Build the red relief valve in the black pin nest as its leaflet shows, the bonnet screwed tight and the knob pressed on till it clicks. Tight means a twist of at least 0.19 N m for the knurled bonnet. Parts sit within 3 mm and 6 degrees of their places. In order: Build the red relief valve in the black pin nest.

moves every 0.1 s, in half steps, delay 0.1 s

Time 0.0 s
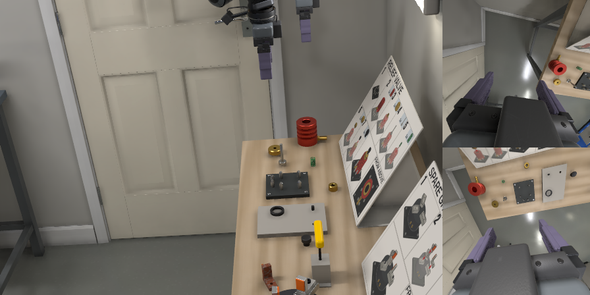C529 R510678664500600500494500400094e447581638 L544694761500600500493500400094e483669820

hold
R500494500 L500494500
R500480500e500482500 L500482500e500482500
R500464500e500464500 L500464500e500464500
R500454500e500456500 L501452498e500456500
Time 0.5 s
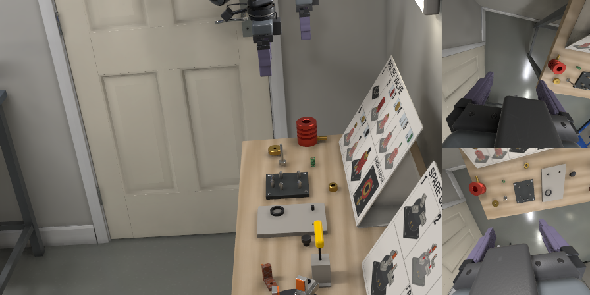C529 R510674665500600500494500400094e447580638 L544691761500600500493500400094e483668820

R500452500e498458499 L500452500e503458499
R500456500e498460499 L500456500e502460501
R500460500e500460500 L500460500e500460500
R500470500e504460501 L500470500e497462501
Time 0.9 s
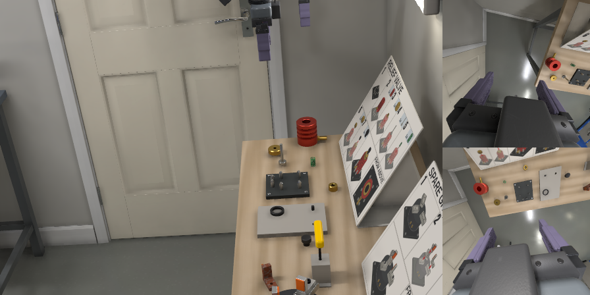C529 R510664665500600500494500400094e447570638 L544681761500600500493500400094e484658819

R500486500e504474499 L500486500e496474501
hold
hold
hold
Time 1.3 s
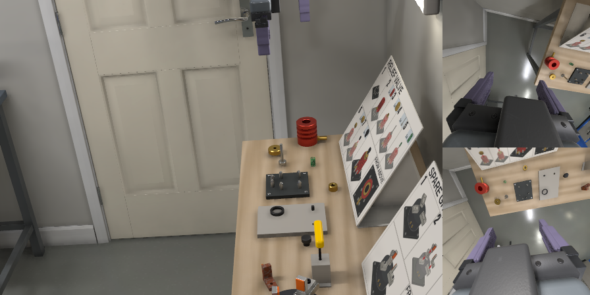C529 R510662665500600500494500400094e448565638 L544678761500600500493500400094e483652820

hold
hold
B500497500
B501490500
B502481500
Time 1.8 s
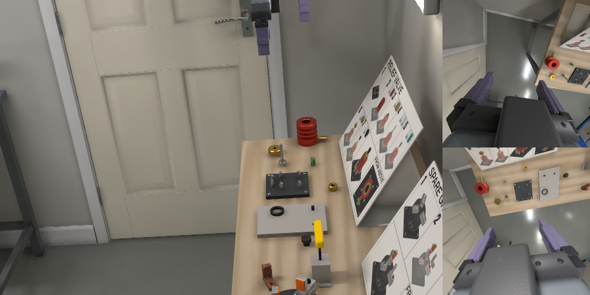C529 R510662664500600500494500400094e447565637 L544678761500600500493500400094e483653819

B502474500
B502467500
B503460500
B504453500
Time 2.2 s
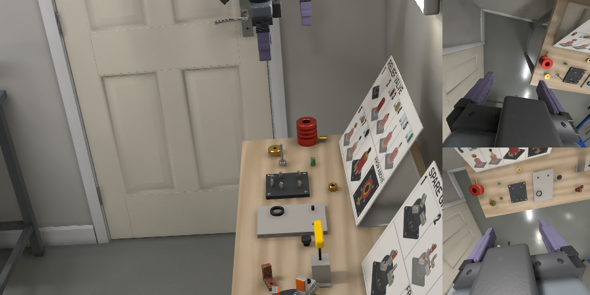C529 R510662654500600500494500400094e448565627 L544678750500600500493500400094e483653808

B504448500
B504443500
B505439501
B505436501
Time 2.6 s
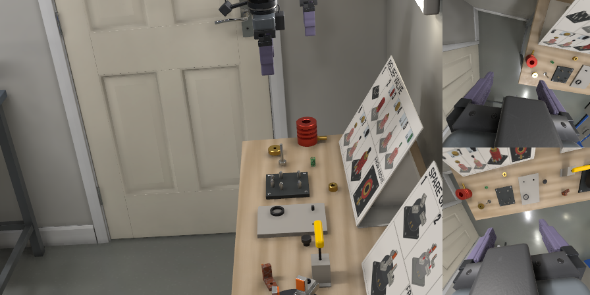C529 R510662631500600500494500400094e448565604 L545678727500600500493500400094e483653786

B505433500
B505431500
L500500500 B506430500
B506429500
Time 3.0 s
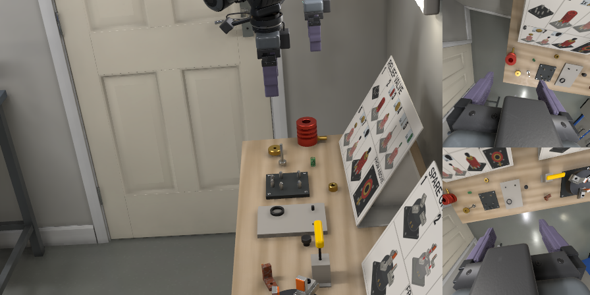C529 R511662601500600500494500400094e448565575 L545678698500600500494500400094e484653756

B505430500
B505433500
B505435501
B505439501
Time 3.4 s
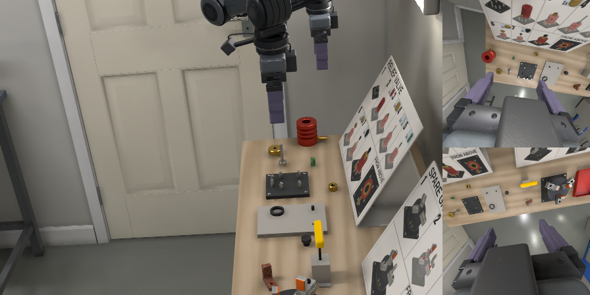C529 R511661574500600500494500400094e449565544 L545678671500600500494500400094e484653726

B504443500
B504448500
B504453500
B503460500
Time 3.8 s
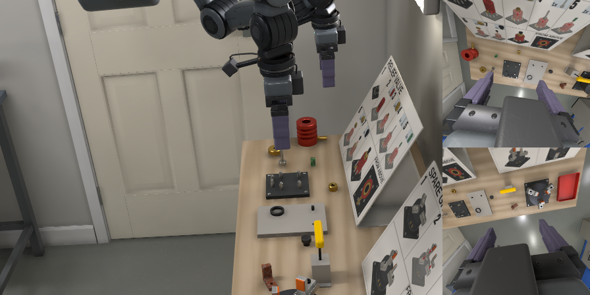C529 R512662545500600500494500400094e449565518 L546678642500600500494500400094e484653700

B502467500
B502474500
B502481500
B501489500
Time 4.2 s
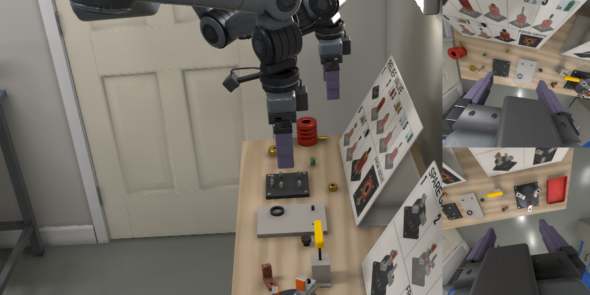C529 R512662531500600500494500400094e450565503 L546678628500600500494500400094e485653685

hold
hold
hold
hold
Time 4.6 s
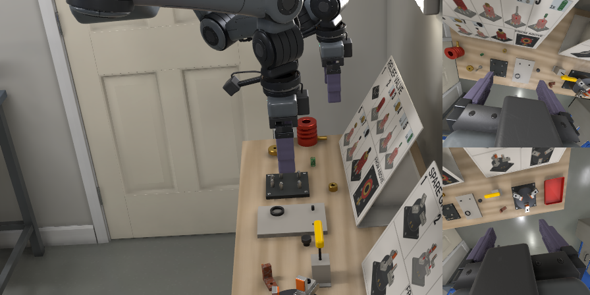C529 R512662527500600500494500400094e450565500 L546678624500600500494500400094e485653682

hold
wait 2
R502502501
R505508504501498496500
R508512507504496493500
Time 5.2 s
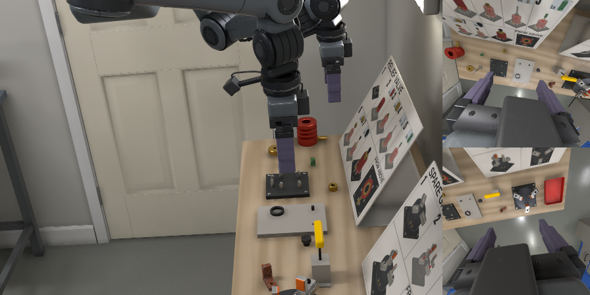C529 R512662527500600500494500400094e450565500 L546678624500600500494500400094e485653682

R511518512505494491500
R516524516506492487500
R519528519507492483500
R522532522509492480500
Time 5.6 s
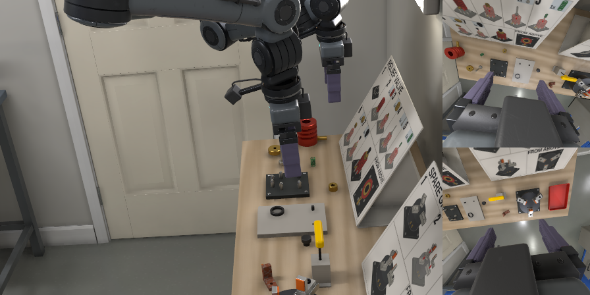C529 R514665529505600503498503400094e448569499 L546678624500600500494500400094e485653682

R528534524507492477500
R531534527506492475500
R533534527507494473500e464574501
R533534529505496472500e457578503
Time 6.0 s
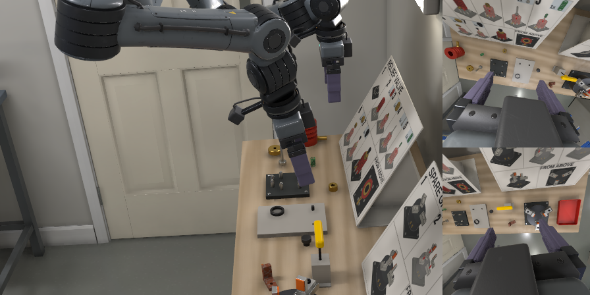C529 R520673535522597510506509401094e442581498 L546678624500600500494500400094e485653682

R534532525503500470500
R534530524501504469500
R531528520499506470500e451582522
R527526515496510472500e445592533
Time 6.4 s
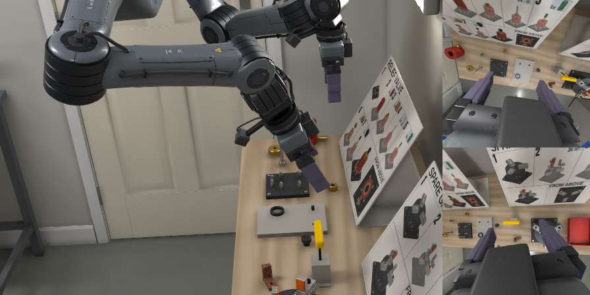C529 R528680540543589513509510401094e433598500 L546678624500600500494500400094e485653682

R520526510495516475500e445592541
R513526504494520479500e445588548
R506524500491522482500e444584556
R494528498491524489500e446580563
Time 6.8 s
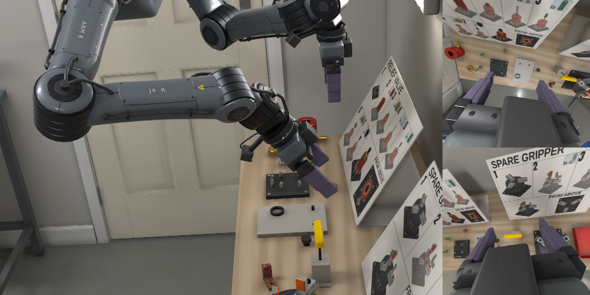C529 R532686543560580505500506400094e422618509 L546678624500600500494500400094e485652682

R482532496491528495500e448578572
R472536495492530499500e449572576
R461538498494530506500e453564582
R451540503498530512500e458558587
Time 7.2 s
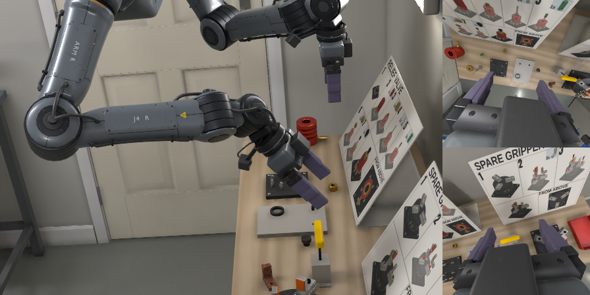C529 R530692542563577489483500401094e410635524 L546678624500600500494500400094e485653682

R444542510501530517500e461550588
R438544518502528521500e467544590
R433542527505524525500e472538590
R430540534509522526500e475530586
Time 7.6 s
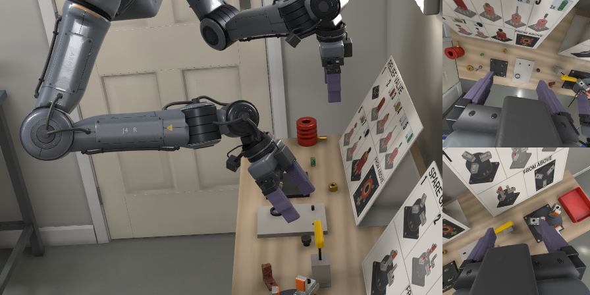C529 R517702544548584474459495409094e402646544 L546678624500600500494500400094e485652682

R430538541512520527500e480524584
R432534548515518526500e484518577
R437528551517516524500
R442524557518512523500
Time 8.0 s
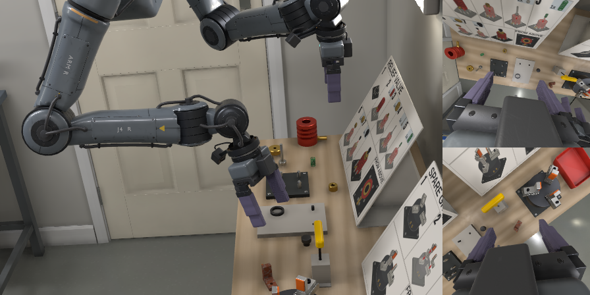C529 R502710553527593477447494415094e397652563 L546678624500600500494500400094e485653682

R449518555519510521500
R454514553519508521500e496504558
R461510551517506518500e499502544
R469506545515506513500e499500535
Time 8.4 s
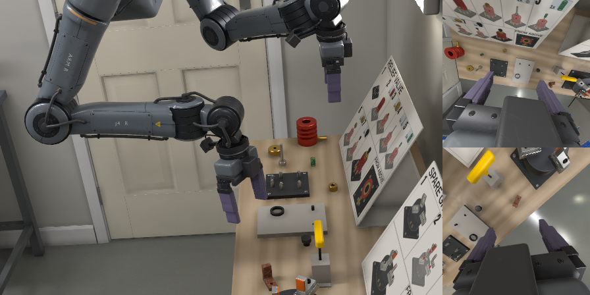C529 R490715565510599489441497419094e395653578 L546678624500600500494500400094e485652682

R474504536512504510500e499500531
R481504527510502507500e500500525
R488502517506502506500e501500517
R495500509503502503500e502500507
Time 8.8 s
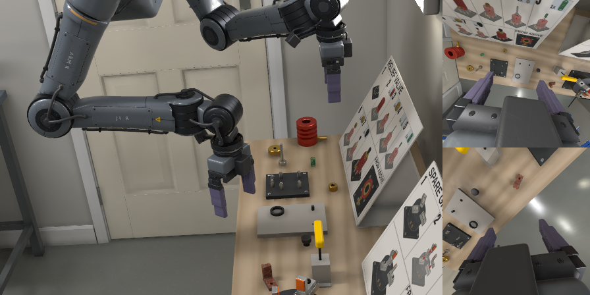C529 R484716573501600499439500421094e394653585 L546678624500600500494500400094e485653682

R499500502e501502503
hold
hold
hold
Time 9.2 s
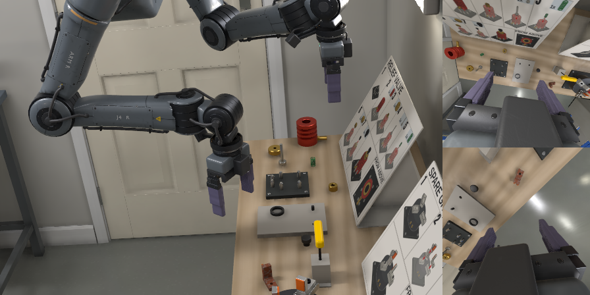C529 R483716574500600500438500421094e394653587 L546678624500600500494500400094e485653682

R500500500 L498508514500490500500
L496520532500480500500
L495534555500466500500
L492546573500452500490
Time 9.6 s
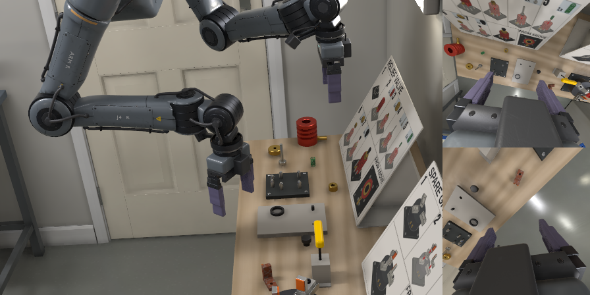C529 R483716574500600500438500421094e394653586 L546680627500600500501500400094e484654685

L489552587500444500500
L489556593500440500500
L489556593500438500500
L490556591502440501500
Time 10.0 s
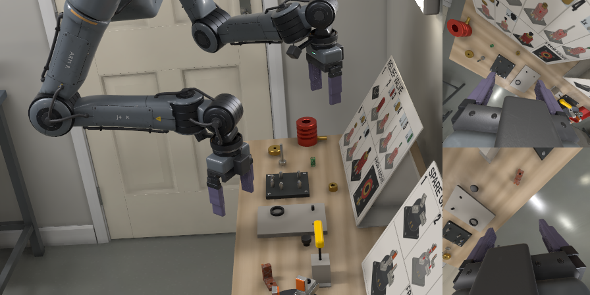C529 R483716574500600500438500421094e394653587 L544691645500600500541500409084e477660698

L490556591502440501500
L490556591500440500500
L489556593500440500500
L489556593500440500500
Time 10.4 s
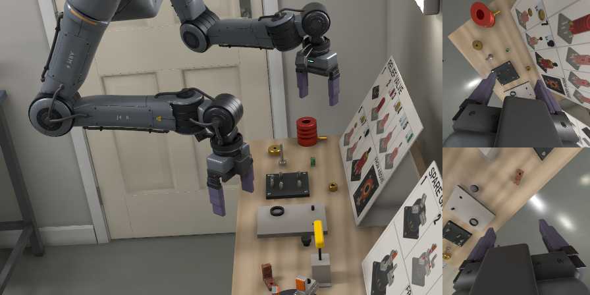C529 R483716574500600500438500421094e394653587 L542702663500600500574500433084e468663709

L491556594502440501500
L490556591502440501500
L490556589501440498500
L490556591501440498500
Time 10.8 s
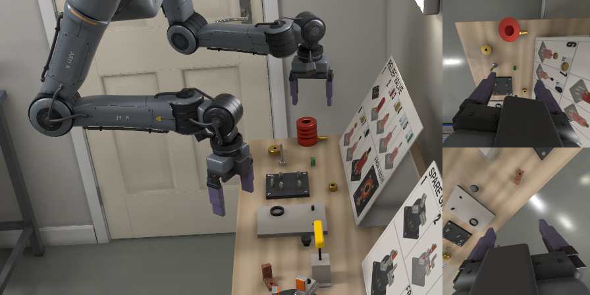C529 R483716574500600500438500421094e394653587 L540714683499600500596500473084e459665712

L492556586500444500500
L493552575502450501500
L494542553502464501500
L497528530502480501500
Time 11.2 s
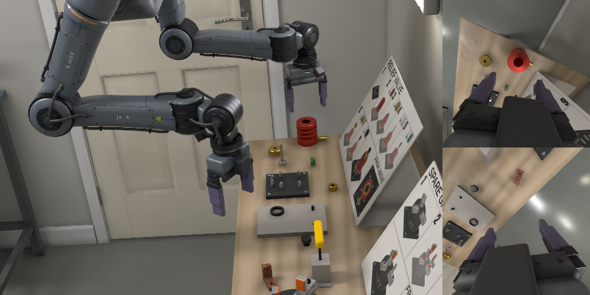C529 R483716574500600500438500421094e394653586 L537727703500600499599500517084e454665705

L500514513501492498500
hold
hold
hold
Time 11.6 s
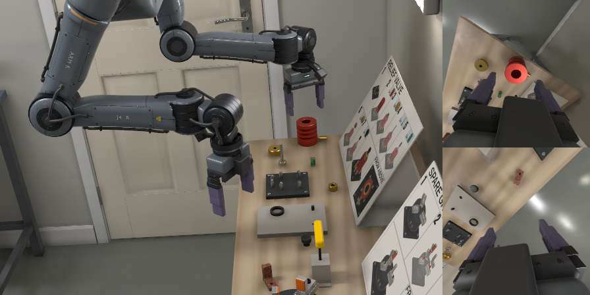C529 R483716574500600500438500421094e394653586 L536732709500600500595500531084e454665701

hold
hold
L500512500
L502526501
L501542498
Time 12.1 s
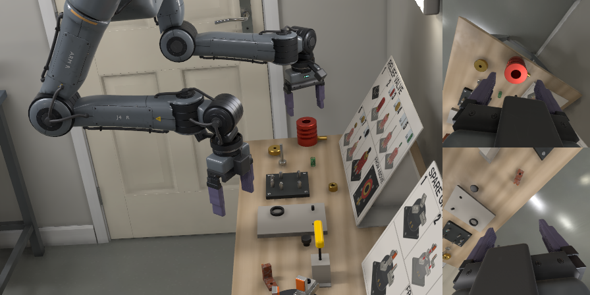C529 R483716574500600500438500421094e394653586 L537733709500600500595500531084e454665700

L500556500502500501500
L498562499
L500556500500500500460
L500540500500500500460
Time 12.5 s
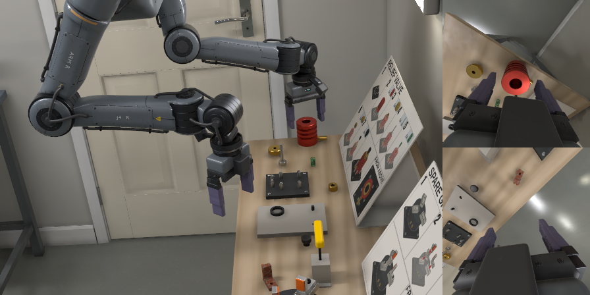C529 R483716574500600500438500421094e394653586 L537743709500600500595500530084e457664692

L501522498500500500460
hold
L500502500500500500460
L500500500500500500460
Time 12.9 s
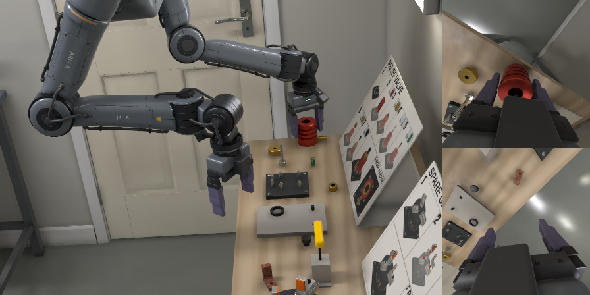C529 R483716574500600500438500421094e394653586 L537750709499600500595500530062e459663689

L500500500500500500490
L500500500500500500490
L500500500500500500490
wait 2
L499494497500504500500
L498488493500512500500
L496482486500524500500
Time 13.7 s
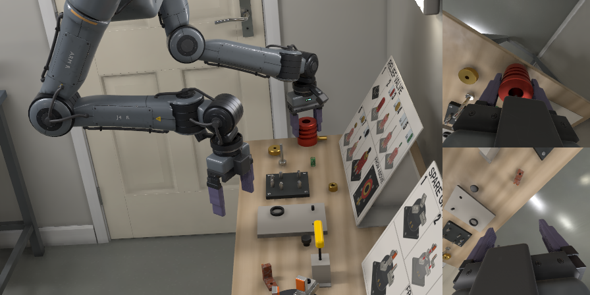C529 R483716574500600500438500421094e394653586 L536750708499600500596501529060e458663689

L495478477500536500500
L491476468500550500500
L488478458500564500500
L486482451498572499500
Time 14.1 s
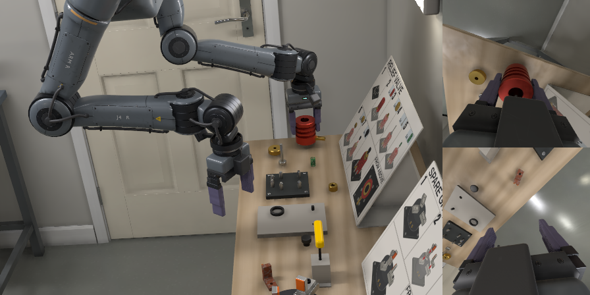C529 R483716574500600500438500421094e394653586 L535746703500600500600500503060e453664692

L483486448498576499500
L483488448500578500500
L483488448500578500500
L485488447498578499500
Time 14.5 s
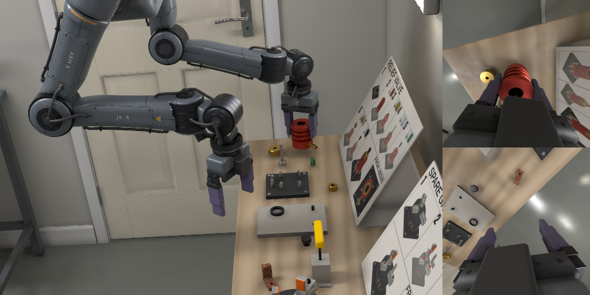C529 R483716574500600500438500421094e394653586 L531743692500600501585500448060e446665698

L485490447499578502500
L485488447500576500500
L485488449500578500500
L483490448499578502500
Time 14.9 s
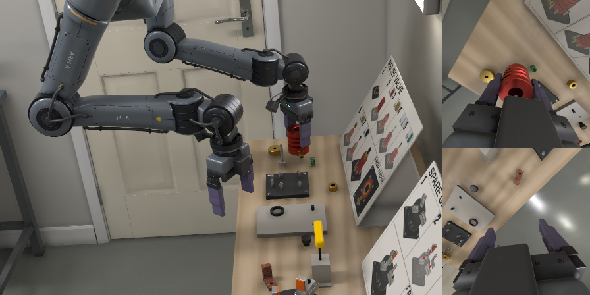C529 R483716574500600500438500421094e394653586 L528741681500600501541501409060e443666703

L485488449498576499500
L485488447498576499500
L483490448500578500500
L485488447500578500500
